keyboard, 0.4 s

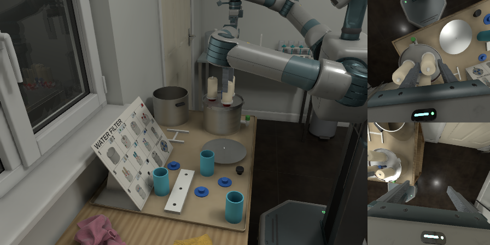R 269 386 1659, 0 100 0, 25 0 97, 128. L 199 536 1322, 0 100 0, -46 0 -89, 60. Base. Camera 790, -1 48 88, 100 3 0

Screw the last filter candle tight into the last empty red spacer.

L> w1 x13
